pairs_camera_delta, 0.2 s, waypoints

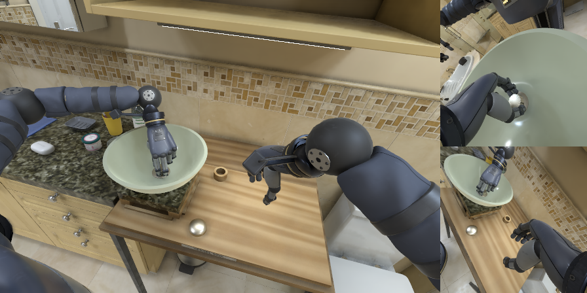R 89 90 456, -7 78 62, -28 -61 74, 47, tips 15 15 124, 21 78 125, 4 78 125, -13 79 122, -27 80 110. L -195 69 674, -7 78 62, -44 -59 68, 31, tips 24 -24 124, 24 -70 125, 6 -71 125, -10 -41 59, -21 -40 53. Camera 1481, 7 -78 -62

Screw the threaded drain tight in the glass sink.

R: position x=+1 y=+1 z=+1 rotation rx=+0.4 ry=+0.0 rz=+0.0 grip=+1 thumb thumb_x=+0 thumb_y=-1 thumb_z=+0 index index_x=+0 index_y=+0 index_z=+0 middle middle_x=+0 middle_y=+0 middle_z=+0 ring ring_x=+0 ring_y=-1 ring_z=+0 little little_x=+0 little_y=+0 little_z=+0 | L: position x=+2 y=+0 z=+2 rotation rx=+0.8 ry=-8.5 rz=-6.8 grip=+13 thumb thumb_x=-10 thumb_y=+7 thumb_z=+0 index index_x=+1 index_y=-6 index_z=+0 middle middle_x=+0 middle_y=-5 middle_z=-1 ring ring_x=+0 ring_y=+1 ring_z=+3 little little_x=+1 little_y=+1 little_z=+6
